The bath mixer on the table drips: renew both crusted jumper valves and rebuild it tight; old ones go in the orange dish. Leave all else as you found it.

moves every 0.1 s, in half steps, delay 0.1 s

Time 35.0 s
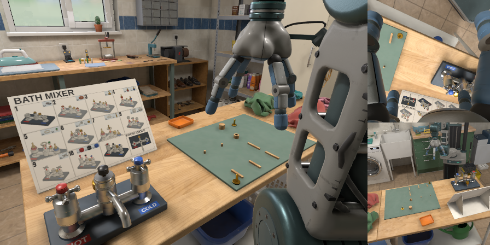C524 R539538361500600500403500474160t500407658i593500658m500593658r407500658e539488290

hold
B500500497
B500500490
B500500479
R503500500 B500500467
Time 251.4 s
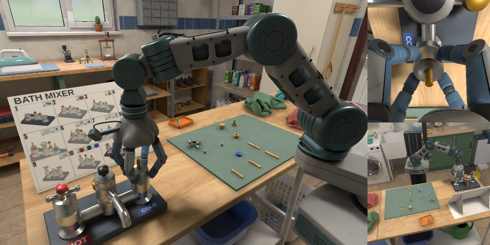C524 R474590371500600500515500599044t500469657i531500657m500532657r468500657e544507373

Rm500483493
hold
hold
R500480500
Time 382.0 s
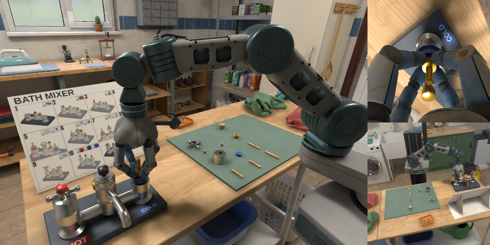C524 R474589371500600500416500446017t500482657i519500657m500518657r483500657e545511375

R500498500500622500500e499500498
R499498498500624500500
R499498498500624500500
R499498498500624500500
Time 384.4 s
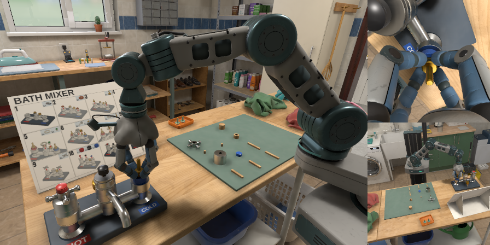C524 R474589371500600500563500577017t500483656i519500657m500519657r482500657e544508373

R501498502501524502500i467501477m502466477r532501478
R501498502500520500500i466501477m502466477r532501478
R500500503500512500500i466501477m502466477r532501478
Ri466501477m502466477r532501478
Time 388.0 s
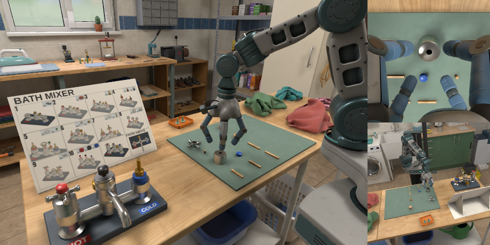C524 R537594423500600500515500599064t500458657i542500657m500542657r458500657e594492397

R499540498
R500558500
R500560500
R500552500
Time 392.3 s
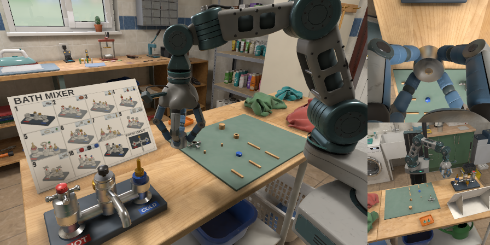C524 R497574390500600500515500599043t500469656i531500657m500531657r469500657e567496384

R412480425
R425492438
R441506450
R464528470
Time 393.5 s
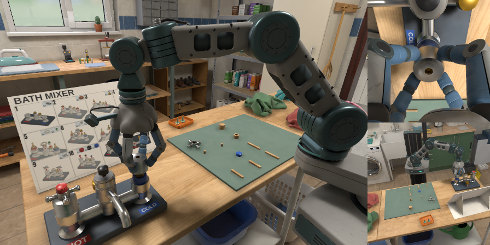C524 R473581371500600500515500599043t500469656i531500657m500531657r469500657e545506373

R502506499
R502508499
R500510500
R500510500
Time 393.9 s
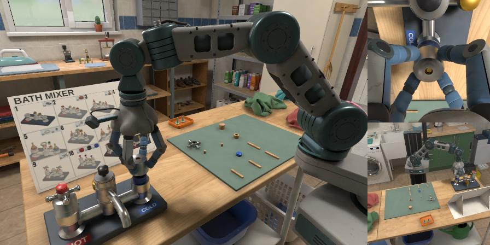C524 R474582371500600500515500599043t500469656i531500657m500531657r469500657e545506373

R501510502
R501510502
R500510500
R500510500
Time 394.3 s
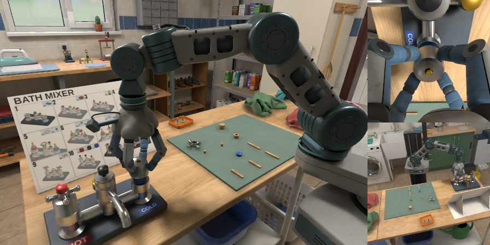C524 R474585371500600500515500599043t500469656i531500657m500531657r469500657e545507373

R500510500
R500510500
R500510500
R500510500
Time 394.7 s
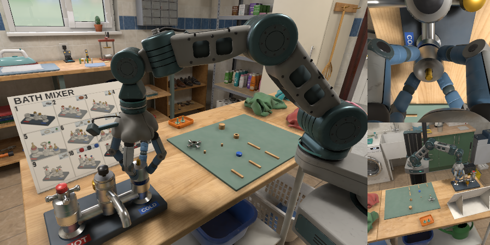C524 R473587371500600500515500599043t500469656i531500657m500531657r469500657e544508373

R501510502
R501510502
R500510500
R500508500
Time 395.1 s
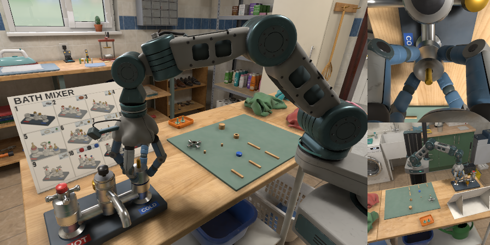C524 R473589371500600500515500599043t500469656i531500657m500531657r469500657e544508373

hold
hold
R500500500500498500500t500507498i486501495m501486495r514501495
R500500500500496500500t500502499i495500498m500495498r505500498
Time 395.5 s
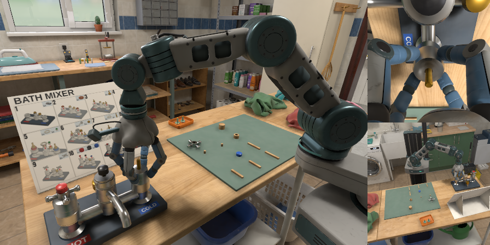C524 R474590371500600500514500599043t500469656i531500657m500531657r469500657e544508373

Rt500499500i501500500m500501500r499500500
R500496500500498500500t500497500i503500500m500503500r497500500
R500480500t500496500i505500500m500505500r495500500
R500462500
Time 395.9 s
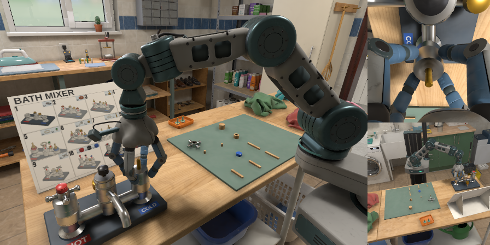C524 R473588371500600500513500599049t500466657i534500657m500534657r466500657e544508373

R502440499500502500500i504500500m500504500
R504426502t500498500r498500500
R508432512500502500500t500498501m500502500r498500500e515492508
R515452529500502500500i501500500e518494518
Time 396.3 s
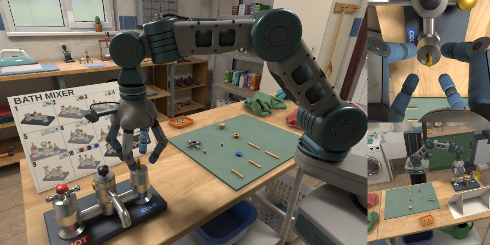C524 R474575371499600500514500599056t500463657i538500657m500538657r463500657e547505373

R529480562e530488532
R543502587
R555518606
R560524615
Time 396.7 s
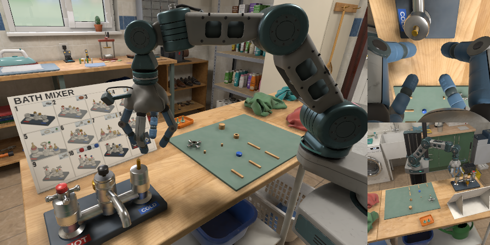C524 R482574388499600500514500599057t500462658i538500657m500538657r462500657e554502382

R561526619
R561526619
R561526619500502500500
R559526618
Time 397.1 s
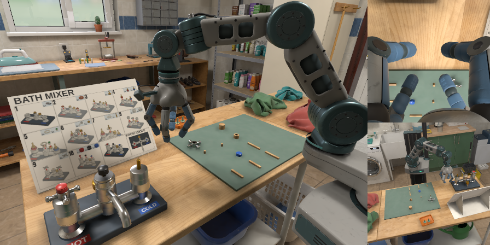C524 R495580412499600500514500599057t500462658i538500657m500538657r462500657e563501393

R561528619
R559528618
R558526614
R552528603
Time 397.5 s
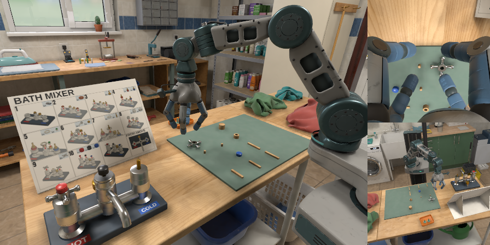C524 R507585436500600500515500599057t500462658i538500657m500538657r462500657e569503404

R543534584
R532538562
R516542534
R506542513
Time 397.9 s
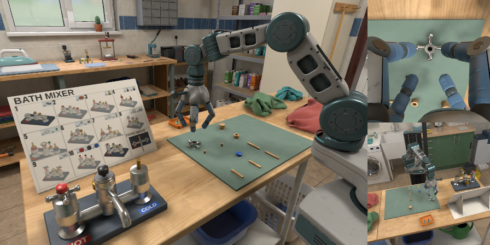C524 R514592450500600500515500599057t500462658i538500657m500538657r462500657e571505410

R500528500
hold
hold
R500498500
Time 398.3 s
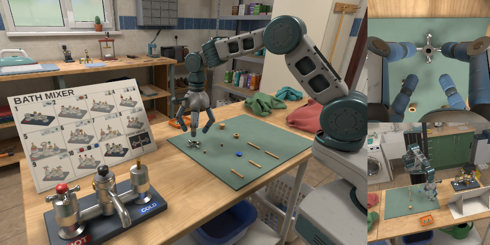C524 R514597450500600500515500599057t500462658i538500657m500538657r462500657e570507412

hold
R500510500t500505500i495500500m500495500r504500500e502510506
R500530500
R501550502t500505500m500495500r504500500
R500562500t500504500i495500500m500495500r504500500
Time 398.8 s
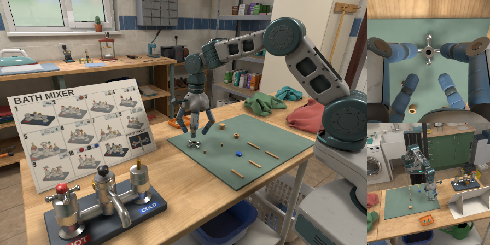C524 R514599450500600500515500599051t500465658i535500657m500535657r464500657e570509413

R500558500r504500500
R501544502t500504499i495500499m500495499r505500499
R500526500t500501500i499500500m500499500r502500500
R502512499
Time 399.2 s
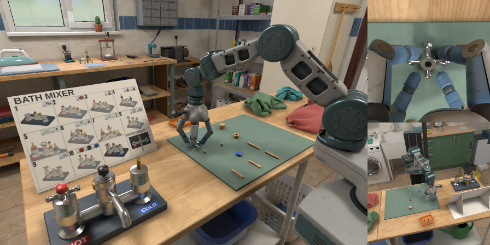C524 R514611450500600500515500599041t500470657i530500657m500530657r469500657e567513415

hold
hold
hold
Rt500505500i496500500m500496500r504500500
hold
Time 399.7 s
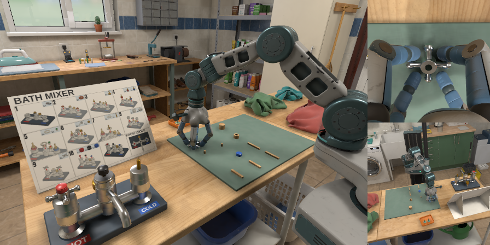C524 R514612450500600500515500599041t500470658i530500657m500530657r469500657e567513415

Rt500505500i496500500m500495500r504500500
Rt500505500i496500500m500495500r504500500
Rt500505500i496500500m500496500r504500500
Rt500505500i496500500m500495500r504500500
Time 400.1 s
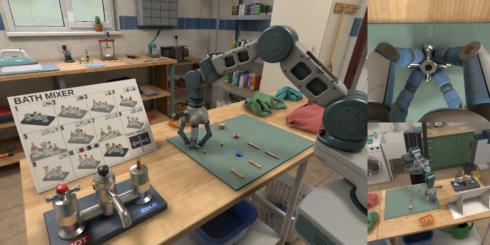C524 R514612450500600500515500599029t500476658i525500657m500525657r474500657e567513415

Rt500505500i496500500m500495500r504500500
Rt500501500i496500500m500495500r504500500
Ri496500500m500495500r504500500
Rt500499499i495500500m500501500r504500500
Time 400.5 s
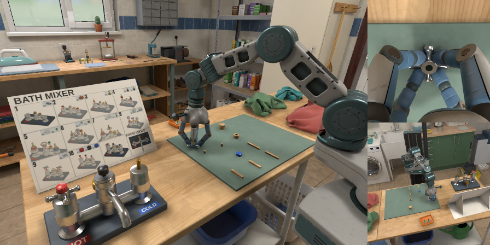C524 R514612450500600500515500599022t500480658i521500657m500521658r478500657e567513415

Ri501500500r504500500
Rt500503499i497500499m500495498r502500499
Rt500508497i490500495m500488495r509500495
Rt500510496i486500493m500484493r512500493
Rr512500494
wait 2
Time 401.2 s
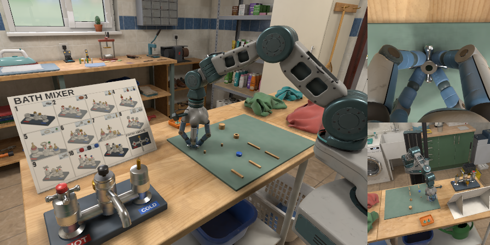C524 R514612450500600500515500599019t500481657i519500657m500519657r481500657e567513415

R500480500
R499456498
R496424495
R492402488t500509496i487500494m500485493
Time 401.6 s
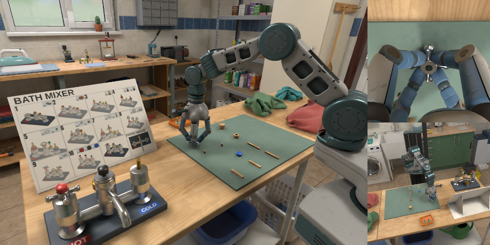C524 R514604450499600500515500599019t500481657i519500657m500519657r481500657e569510413

R483398465t500510496i485500493m500484492r513500494
R469410437t500511495i483500492m500482491r515500493
R453436409t500512494i482500491m500481490r516500492
R443458388
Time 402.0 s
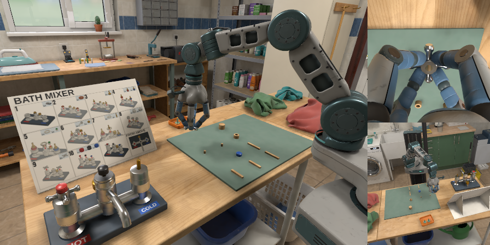C524 R509587441499600500515500599019t500481657i519500657m500519657r481500657e571504408

R440470378
R438472376
R437472378
R438472379
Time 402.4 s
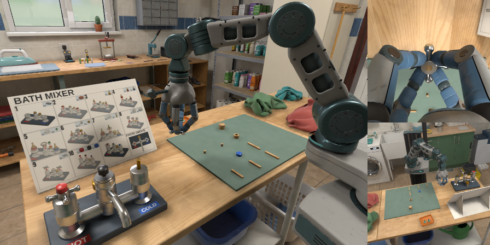C524 R495580413500600501515500599018t500481657i519500657m500519657r481500657e563501393

R438472379
R438472379e456512448
R441474382
R446476388
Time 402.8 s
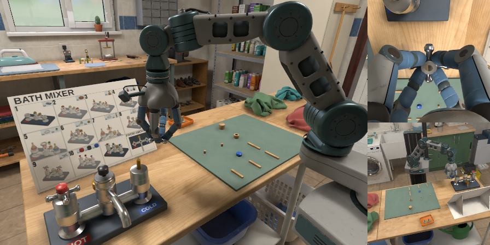C524 R484575391500600500515500599018t500481657i519500657m500519657r481500657e557501384

R453484403
R461494420
R475510453
R489522478
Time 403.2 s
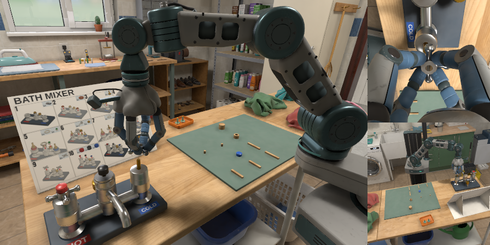C524 R474572372500600500515500599018t500481657i519500657m500519657r481500657e547504374

R498520494
hold
R500500500
hold
hold
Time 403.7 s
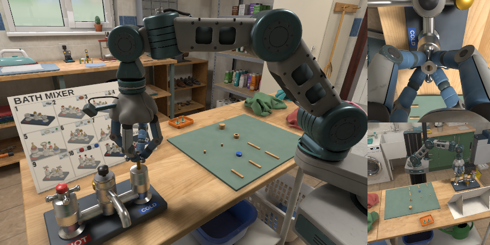C524 R474575371500600500515500599018t500481657i519500657m500519657r481500657e546506373

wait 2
R501504502
R501508502i483500491m499480490r515500493
R500510500
R500510500
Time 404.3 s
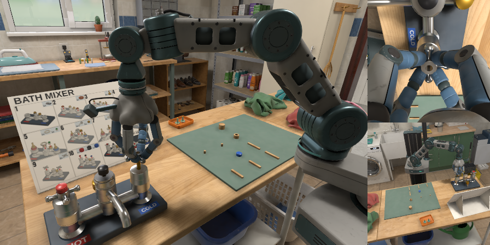C524 R474576371500600500515500599018t500481657i519500657m500519657r481500657e546506373

R500510500
R500510500
R500510500m499480489
R500512500m499480489
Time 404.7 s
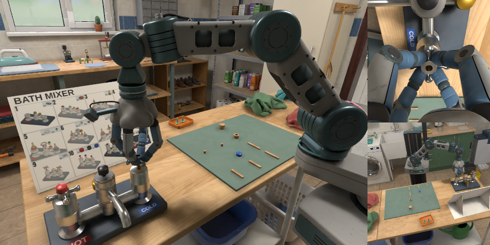C524 R474579371500600500515500599018t500481657i519500657m500519657r481500657e546506373

R500512500m499480489
R500512500m499480489
R500510500m499480489
R500510500m499480489
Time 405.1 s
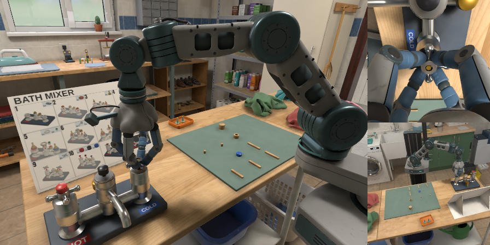C524 R474581371500600500515500599018t500481657i519500657m500519657r481500657e545507373

R500510500m499480489
R500510500m498480489
Rt500508496i488500495m498485493r509500496
Rm498485493
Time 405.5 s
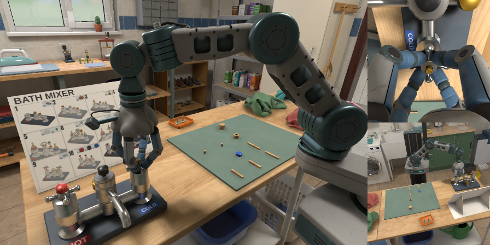C524 R474583371500600500515500599018t500481657i519500657m500519657r481500657e545507373

Rm498485493
Rm498485492
Ri488500494m498485492
R500500500500498500500t500504498i494500497m499492497r505500498
R500500500500496500500t500501500i500500499m500500501r500500499
R500500500500496500500t500498500i502500500m500502500r498500500
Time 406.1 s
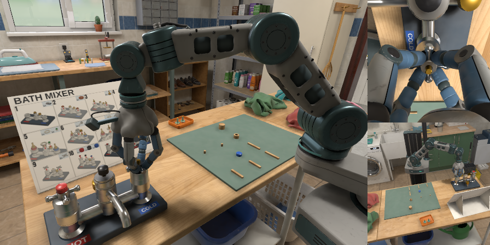C524 R474583371500600500514500599020t500480657i520500657m500520658r480500657e545507373

Rt500496500i504500500m500504500r496500500
R501490502t500493500i507500500m500508499r493500500
R501470502t500493500r493500500
R504452502500502500500t500496500r495500500
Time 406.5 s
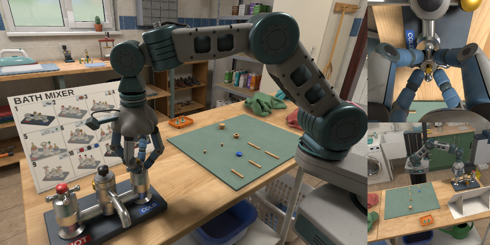C524 R474582371500600500513500599030t500475657i525500657m500525658r476500657e545507373

R510446505m500502500r498500500
R528456521500502500500
R555476542500502500500
R583498563
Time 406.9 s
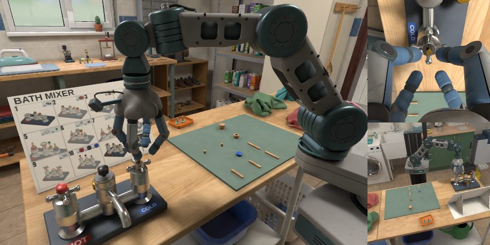C524 R479572375499600500514500599036t500473657i528500657m500528658r472500657e552502375

R601514577
R609522583
R612524583
R612522583e593482544
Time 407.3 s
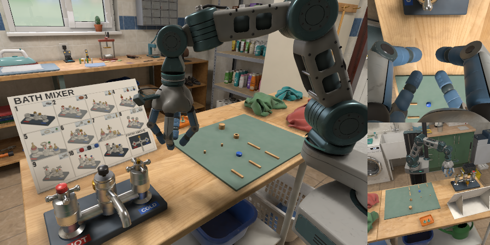C524 R498576390499600500515500599036t500473657i528500657m500528658r472500657e567496383

R610522582
R610522585
R609524583
R609524583
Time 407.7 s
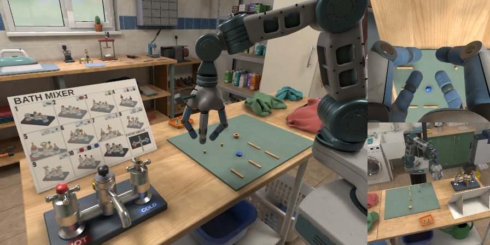C524 R524581409499600500514500599036t500473657i528500657m500528658r472500657e590491392

R612522583
R610522582
R603524577
R587528567
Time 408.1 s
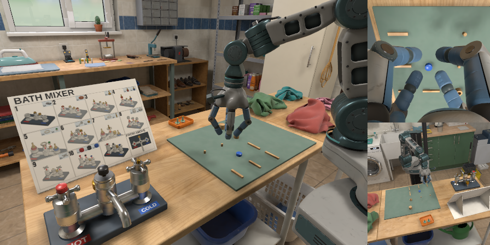C524 R546586426499600500514500599036t500473657i528500657m500528658r472500657e605490395

R570536553
R546542535
R522546516
R504536505
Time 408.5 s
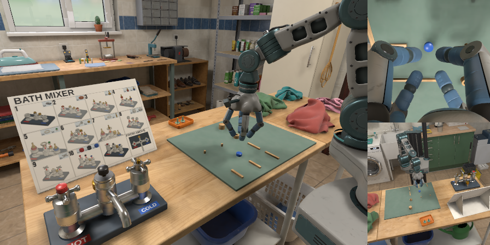C524 R557593433499600500514500599036t500473657i528500657m500528658r472500657e608490398

R500520500
hold
hold
hold
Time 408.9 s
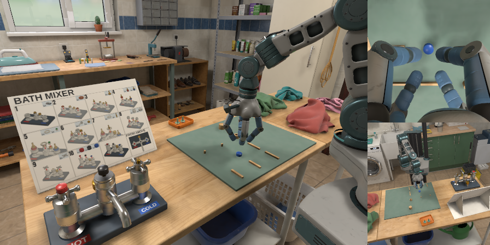C524 R557597434499600500514500599036t500473657i528500657m500528658r472500657e606491400

R499520498
R500542500
R500558500
R500560500
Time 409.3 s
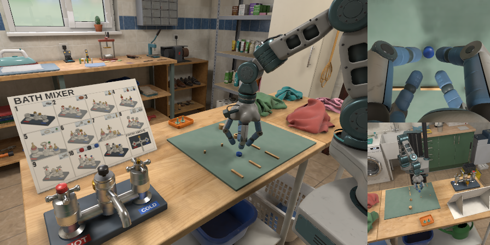C524 R557603434500600500515500599036t500473657i528500657m500528658r472500657e604492401

R500552500
R500538500
R500518500
hold
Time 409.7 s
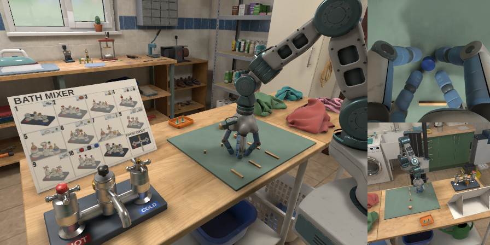C524 R557612434500600500515500599036t500473657i528500657m500528657r472500657e598495405

hold
R500502500m500499500
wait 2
Rt500504500i495500500m500495500r504500500
hold
Rt500504500i495500500m500495500r504500500
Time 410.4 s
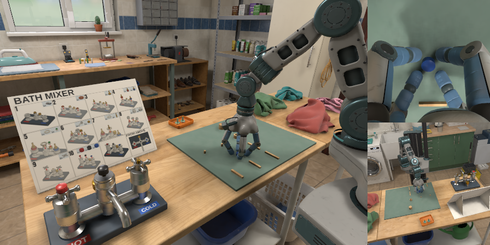C524 R557612434499600501515499599034t500474657i526500657m500527658r474500657e598495405

Rt500504500i495500500m500494499r504500500
Rt500504500i495500500m500493499r504500500
Rt500504500i495500500m500493499r504500500
Rt500504500i495500500m500494499r504500500
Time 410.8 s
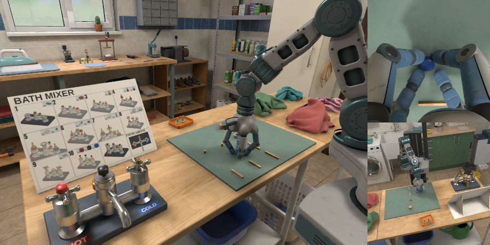C524 R557612434499600501515499599025t500479657i520500658m500523658r478500657e598495405

Rt500504500i495500500m500494499r504500500
Rt500502500i499500500m500493499r499500500
Rt500501500i498500500m500499500r501500500
Rt500504498i493500497m500495497r507500497
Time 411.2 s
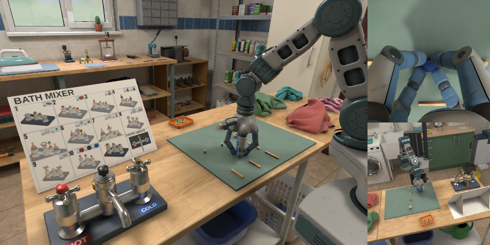C524 R557612434499600501515499599019t500482658i518500658m500519658r479500658e598495405

Rt500507496i488500494m500490494r512500494
Rt500509495i485500492m500486493r515500493
hold
hold
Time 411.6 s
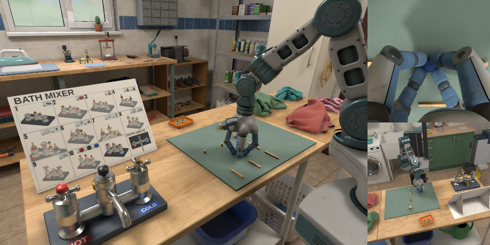C524 R556613434499600501515500599017t500483657i517500657m500519657r481500657e598495405

hold
R502482499
R500458500
R495424497
